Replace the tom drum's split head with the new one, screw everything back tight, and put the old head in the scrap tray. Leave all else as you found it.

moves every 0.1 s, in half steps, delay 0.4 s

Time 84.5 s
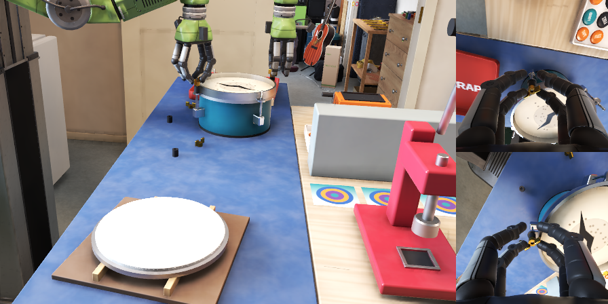C524 R478580550500600500572500569015t518484647i518515646m482516647r482484647e406536529 L537580581500600500519500402016t519515647i518484647m482484647r482516647e462510601

R503498483500380500500e504492498 L479498504500380500500e497512501
R508498486498380499500e510494499 L478498501500382500500e486522503
R512498488498382499500e512494500 L479498496500382500500r500498500e488526500
R512498491500382500500 L481498493500380500500e492522498
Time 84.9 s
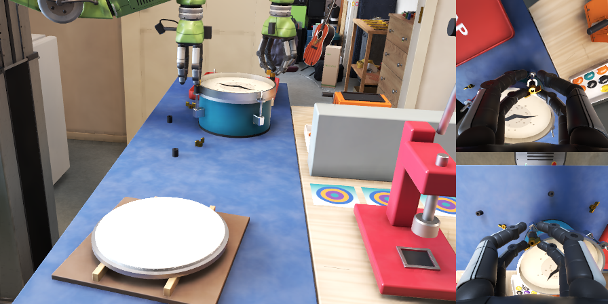C524 R476580547500600500492500600015t518484647i518515646m482516647r482484647e403532527 L535580584500600500588500453016t519515647i518484647m482484647r482517647e459517603

R515498495500380500500r500501500e518498501 L485498491499380502500e498504496
R514498499500380500500 L486498489499382502500
R514498504500380500500e518498504 L488498486502382501500e499500497
R513498506501398498500 L492498486502396501500
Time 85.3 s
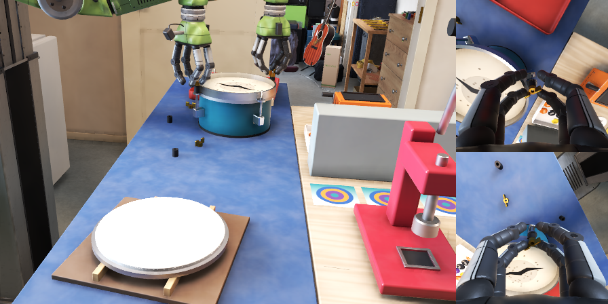C524 R478580543500600500417500556015t518484647i518515646m482516647r482484647e404530527 L531580584500600500592500539016t519515647i518484647m482484647r482517647e456523603

R499492502501480498500r500502499 L497492498500480500500
R486486496498568499500 L498486511498568499500
R479482499498612499500 L501482517498610499500
R477482503500620500500r500499500e491508499 L506482518500620500500r500501500
